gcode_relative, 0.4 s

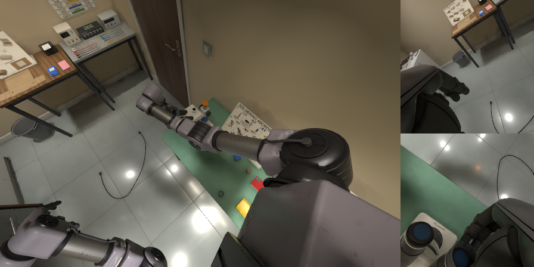R 577 -359 339, -21 -68 -70, 21 67 -71, 31, tips 15 25 124, 23 72 125, 5 71 125, -12 66 122, -32 67 110. L 565 262 487, 0 0 -100, -100 0 0, 96, tips 15 12 123, 26 -105 124, 5 -106 125, -16 -106 122, -40 -102 103. Base. Head -57 66. Camera 192 -50 1057, 22 -35 -91, -84 -54 0

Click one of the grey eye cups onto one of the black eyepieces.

T1 G91 G1 X0.0 Y0.0 Z0.0 A0.0 B0.0 C0.0 S36.9
T1 M100 (thumb) -2.0 -17.5 3.4
T1 M100 (index) 1.1 14.3 3.0
T1 M100 (middle) 0.0 7.0 0.8
T1 M100 (ring) 0.2 2.2 0.0
T1 M100 (little) -0.8 2.8 0.0
